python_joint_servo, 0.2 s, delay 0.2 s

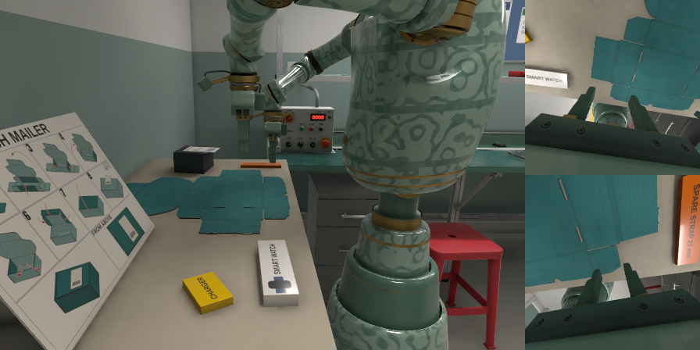R joints 62 66 -90 122 87 -80 81, 332 -272 70, 0 9 -100, 4 -100 -9, 40. L joints 102 31 -110 115 113 -84 107, 397 103 193, 0 -4 -100, 1 -100 4, 60. Torso joints 384. Base. Camera 334 938 361, 2 -96 -28, -100 -3 1
right.servo_j([1.075, 1.148, -1.576, 2.136, 1.511, -1.403, 1.416])
right.gripper.move(0.040)
left.servo_j([1.773, 0.546, -1.915, 2.000, 1.964, -1.461, 1.876])
left.gripper.move(0.060)
torso.move(0.384)
base.move(0.000, 0.000, 0.000)

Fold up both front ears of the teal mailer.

right.servo_j([1.075, 1.148, -1.576, 2.136, 1.512, -1.404, 1.415])
left.servo_j([1.590, 0.485, -1.988, 2.051, 1.665, -1.342, 2.038])
left.gripper.move(0.045)
